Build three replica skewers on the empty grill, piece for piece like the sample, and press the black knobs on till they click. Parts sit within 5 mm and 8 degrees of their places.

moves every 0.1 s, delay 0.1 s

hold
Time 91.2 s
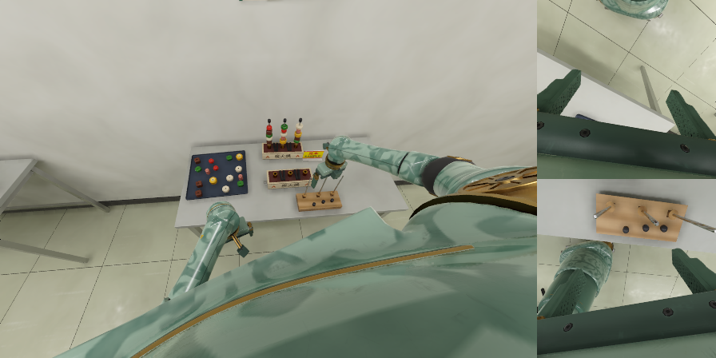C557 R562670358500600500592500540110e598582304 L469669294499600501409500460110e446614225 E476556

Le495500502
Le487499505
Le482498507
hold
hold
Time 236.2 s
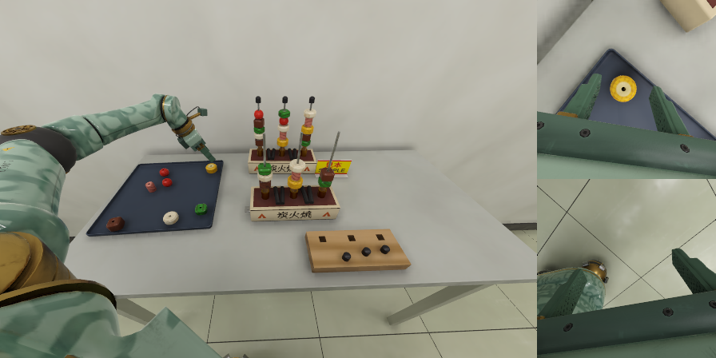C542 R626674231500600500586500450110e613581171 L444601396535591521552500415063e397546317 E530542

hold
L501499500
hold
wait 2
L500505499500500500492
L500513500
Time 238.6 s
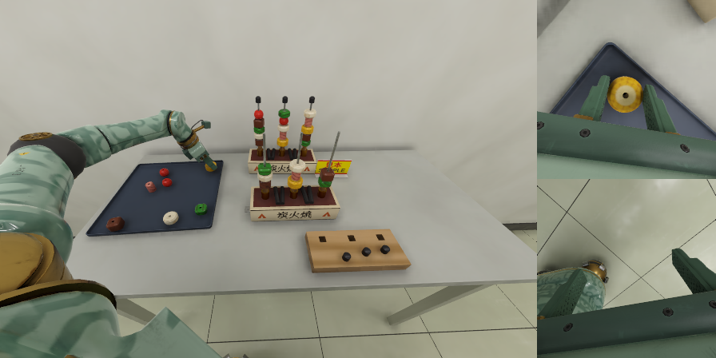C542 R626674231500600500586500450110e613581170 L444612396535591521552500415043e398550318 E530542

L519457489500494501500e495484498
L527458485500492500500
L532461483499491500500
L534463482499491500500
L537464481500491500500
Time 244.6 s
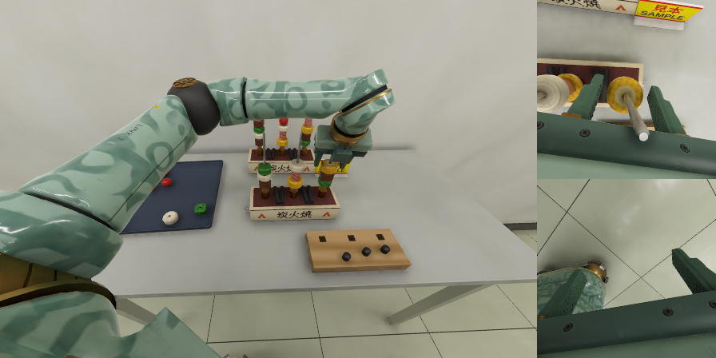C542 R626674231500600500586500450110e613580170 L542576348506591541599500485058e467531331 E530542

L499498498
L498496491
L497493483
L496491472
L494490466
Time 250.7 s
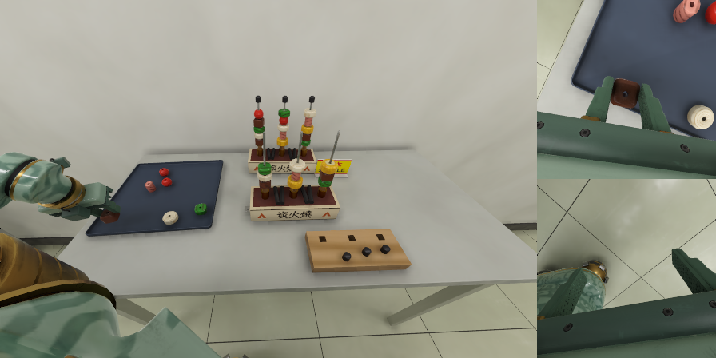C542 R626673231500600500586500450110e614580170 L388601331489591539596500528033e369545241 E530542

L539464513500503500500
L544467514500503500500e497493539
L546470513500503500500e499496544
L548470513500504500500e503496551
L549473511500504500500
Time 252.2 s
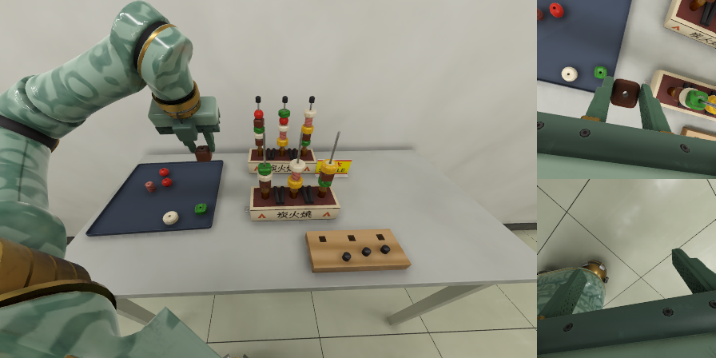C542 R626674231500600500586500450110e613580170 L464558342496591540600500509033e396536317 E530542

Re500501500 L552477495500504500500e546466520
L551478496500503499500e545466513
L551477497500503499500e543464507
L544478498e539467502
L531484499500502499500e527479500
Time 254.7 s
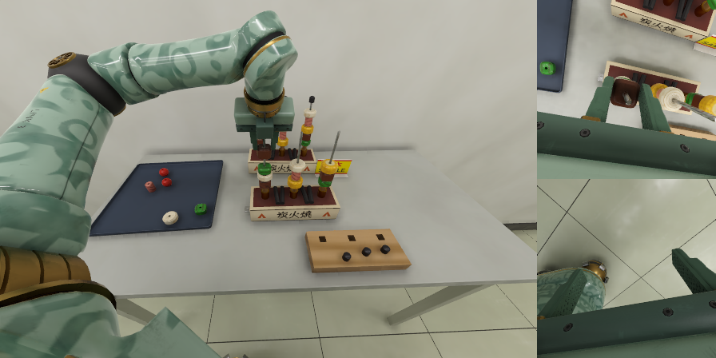C542 R626674231500600500586500450110e613580170 L498562347499591540600500503033e427522330 E530542

L499516499
L499508499
hold
hold
hold
L500502500500500500518
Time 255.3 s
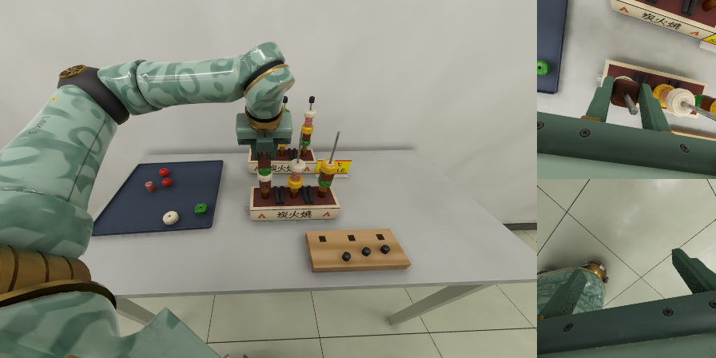C542 R626674231500600500586500450110e613580170 L498568347499591541600500503033e426527331 E530542

hold
hold
hold
L499497495
L500494487
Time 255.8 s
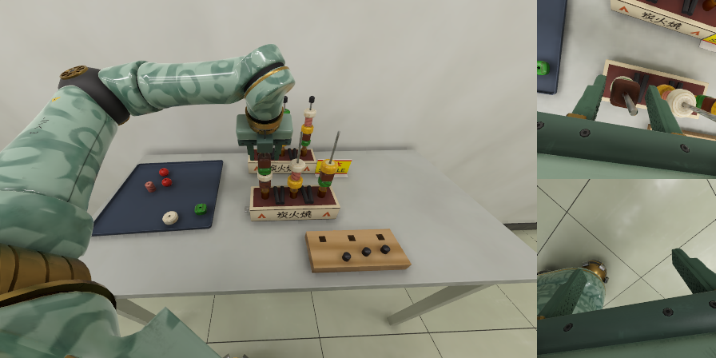C542 R626674231500600500586500450110e613580170 L498569347499591541600500503051e426527331 E530542

L501491477
L501490468
L497493470
L490499480
L477505494
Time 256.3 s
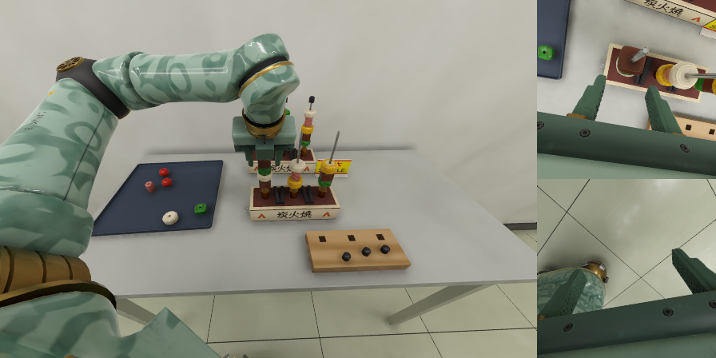C542 R626674231500600500586500450110e613580170 L498565335499591541600500503051e428524331 E530542

L462510505
L453514513
L450516517
L450516520
L451516522
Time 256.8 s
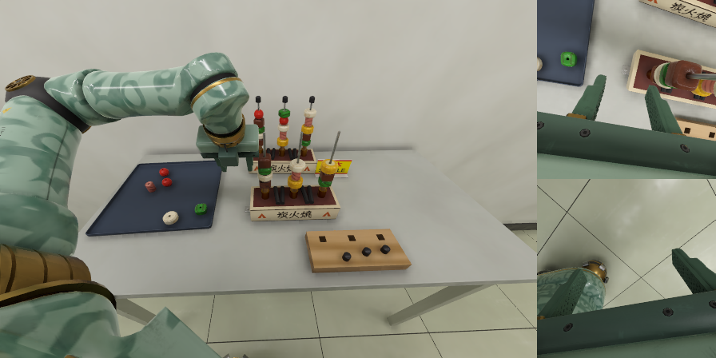C542 R626673231500600500586500450110e613580170 L479571338499591541600499503051e408530324 E530542

L451516524
L452516525
L453516527
L454516527
L455515528
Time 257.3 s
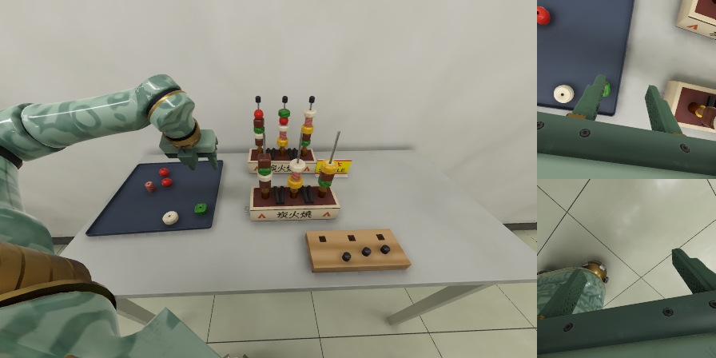C542 R626674231500600500586500450110e613580170 L453579351499591541600500503051e386539307 E530542

L455515529
L455515530
L456515531
L456516532
L457516532
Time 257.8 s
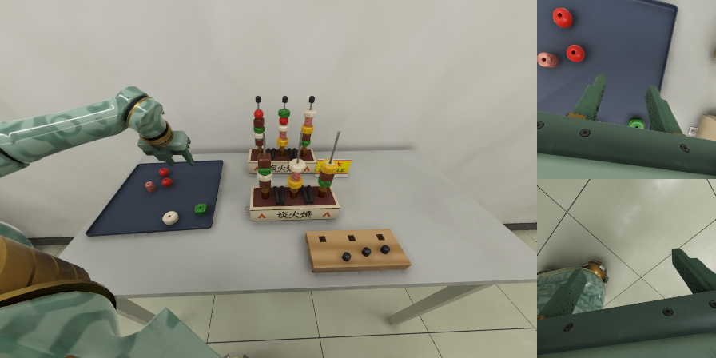C542 R626674231500600500586500450110e613580170 L429588367499591540600500503051e377542295 E530542

L457515532
L458514532
L457515532
L457515531
L463513525
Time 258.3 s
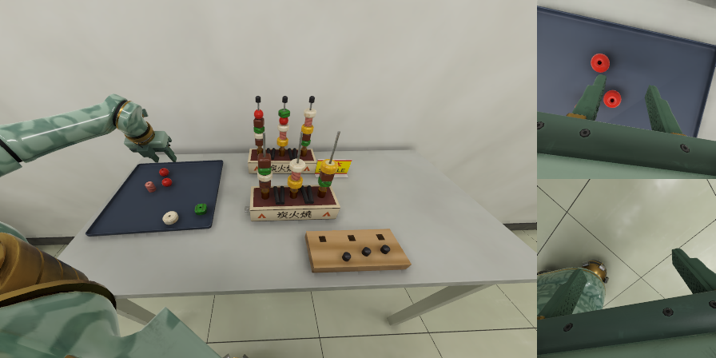C542 R626674231500600500586500450110e613580170 L406596384498592540600500503051e378542295 E530542

L472509518
L485504510
L495501504
hold
hold
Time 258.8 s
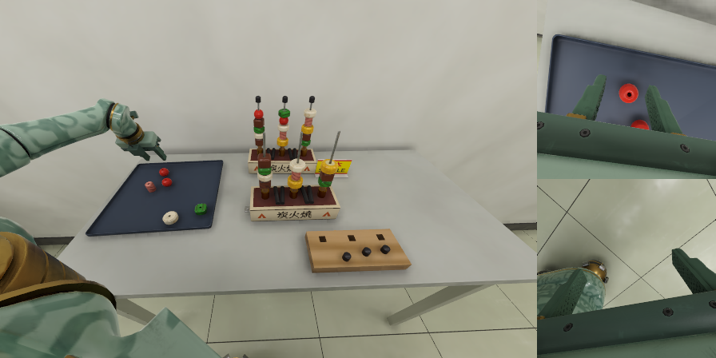C542 R626674231500600500586500450110e613580170 L394601392498591540600501503051e380543299 E530542

hold
L500499500
L502502499500500499500
L505507496
L506516495
L505527495
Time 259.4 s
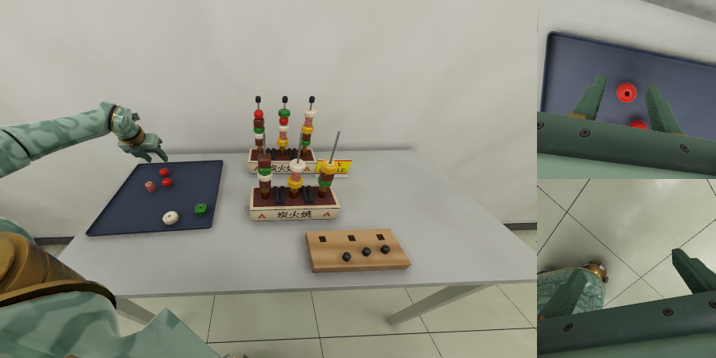C542 R626674231500600500586500450110e613580170 L395603391499591541600500503051e380543299 E530542

L503530497
L501524498
L500514499
hold
hold
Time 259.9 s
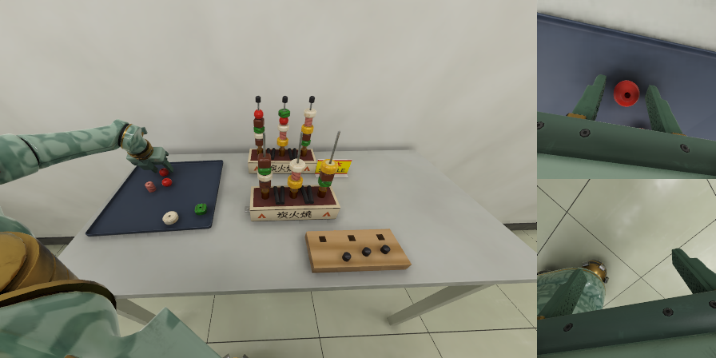C542 R626674231500600500586500450110e613580170 L396615390499591541600500503051e381544300 E530542

hold
L500500500500500500478
hold
hold
L500499499500500500496
L500495499
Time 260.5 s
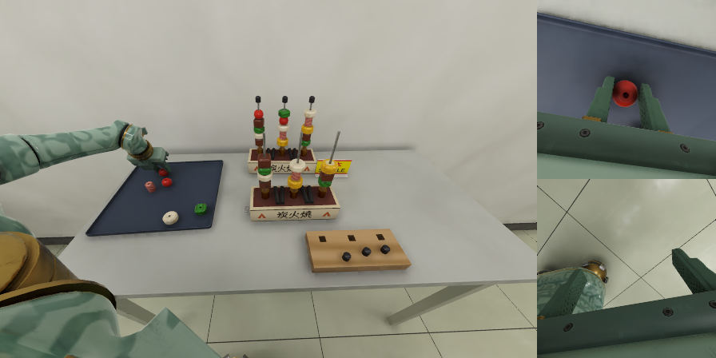C542 R626674231500600500586500450110e613580170 L396615390499591541600500503032e381544300 E530542

L500486500
L503476499
L509468497
L520464492500501500500
L531464488
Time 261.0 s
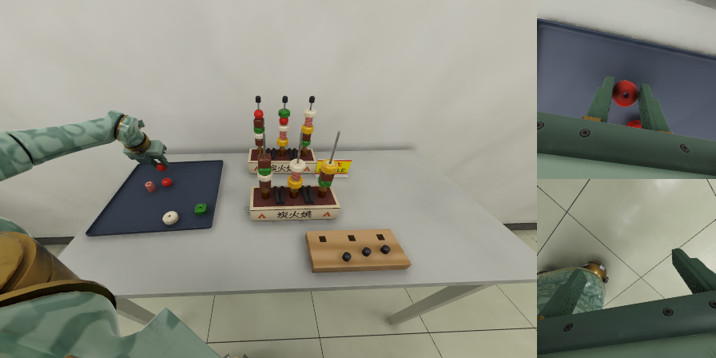C542 R626673231500600500586500450110e613580170 L398606390499591541600500503032e379543298 E530542

L539465485500502500500
L543469483
L544471482499502500500
L545472482499502500500
L546472482499502500500
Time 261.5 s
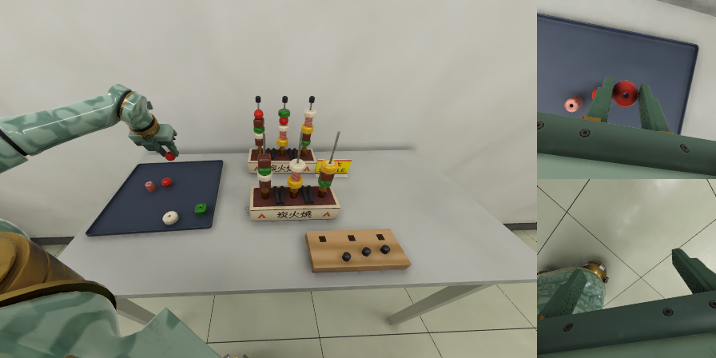C542 R626674231500600500586500450110e613580170 L417588382500591541600500500032e379541297 E530542

L547472482500502500500
L547472482500503500500
L546473482
L546473482499502499500e519492523
L546472483499502499500e522488525
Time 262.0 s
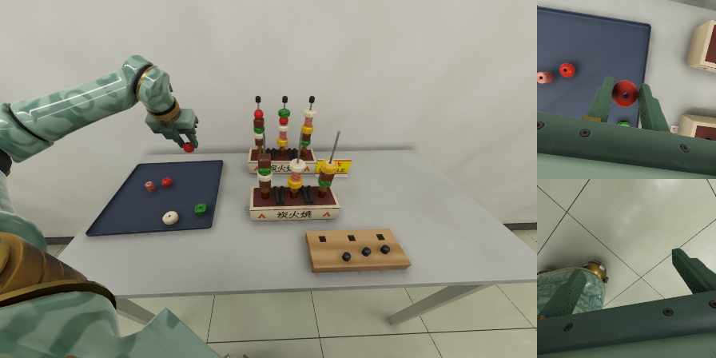C542 R626674231500600500586500450110e613580170 L441574372501591541600501497032e385540306 E530542

L546471482500503500500
L545472483500503500500
L546471483500503500500
L545471482
L545473482499502500500
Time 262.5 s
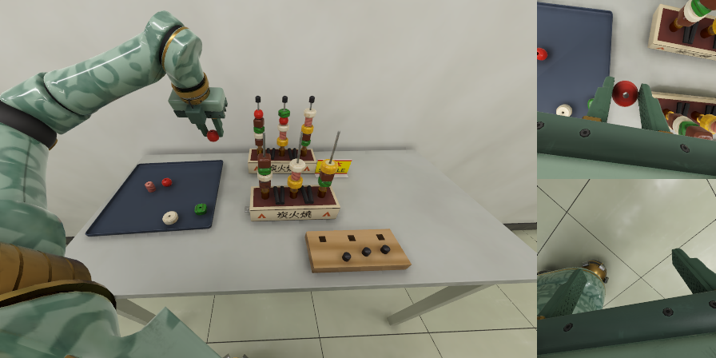C542 R626673231500600500586500450110e613580170 L465559363503591541600500492032e399533318 E530542

L545473482500502500500
L546475482500502500500
L547477481500502500500e541475511
L548481481500502499500e543473507
L549485480500502499500
